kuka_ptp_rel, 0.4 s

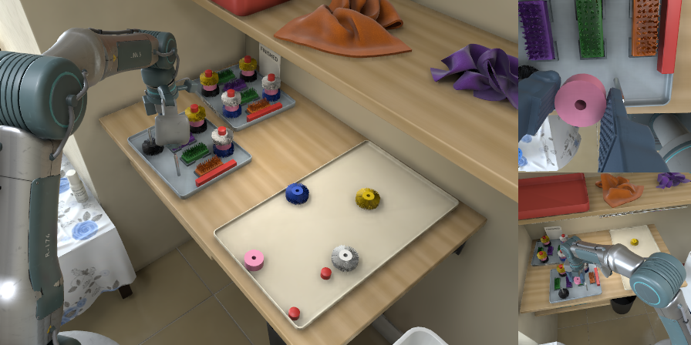R joints -40 29 86 0 64 -123, 486 375 110, 0 -1 -100, -30 -95 0, 40. Torso joints 25. Base. Camera 155 -412 816, 43 57 -70, 79 -61 -1

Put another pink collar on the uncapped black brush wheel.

PTP_REL {A1 -6.18, A2 5.99, A3 -10.21, A4 -0.43, A5 4.12, A6 2.83}
GRIP(30.0)
